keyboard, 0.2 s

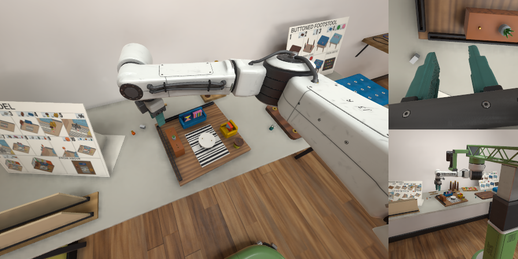R -143 417 318, 0 100 1, 66 1 -75, 41. Base. Head -20 57. Camera 559, 0 84 54, 100 0 0

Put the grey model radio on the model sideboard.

B 16 0 0.0
